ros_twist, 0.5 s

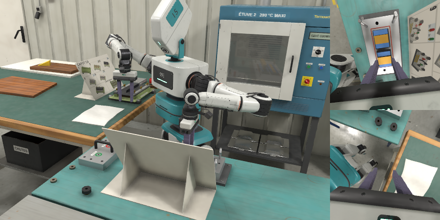R 300 -151 1066, 0 0 -100, 73 -68 0, 57. L 257 405 982, 0 0 -100, 81 59 0, 47. Base. Camera 947 1294 1622, -50 -79 -37, -85 53 1

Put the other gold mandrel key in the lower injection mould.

right_twist: {linear: {x: 0.000, y: 0.000, z: 0.000}, angular: {x: 0.00, y: 0.00, z: 0.00}}
right_gripper: {position: 0.057}
left_twist: {linear: {x: -0.001, y: -0.002, z: -0.014}, angular: {x: 0.00, y: 0.00, z: 0.00}}
left_gripper: {position: 0.036}
cmd_vel: {linear: {x: 0.000, y: 0.000}, angular: {z: 0.000}}
